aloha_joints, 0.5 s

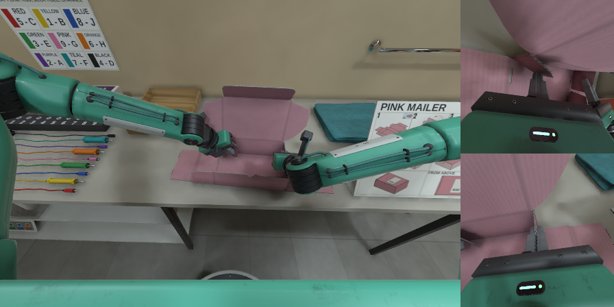R joints 101 44 -125 135 18 -83 115, 553 -198 57, 85 -8 -53, -9 -100 0, 2. L joints 108 28 -123 112 71 -28 96, 575 -2 44, 32 -53 -79, -10 -85 52, 0. Torso joints 520. Base. Head 0 47. Camera 131 0 510, 68 0 -73, 0 -100 0
[1.879, 0.492, -2.143, 1.955, 1.232, -0.489, 1.682, 0.00, 1.766, 0.767, -2.181, 2.356, 0.309, -1.444, 1.998, 0.02, 0.520, 0.000, 0.000, 0.000, 0.000, 0.819]

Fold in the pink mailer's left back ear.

[1.866, 0.440, -2.123, 1.900, 1.203, -0.520, 1.725, 0.00, 1.755, 0.767, -2.189, 2.343, 0.310, -1.426, 1.997, 0.00, 0.519, 0.000, 0.000, -0.001, 0.000, 0.819]
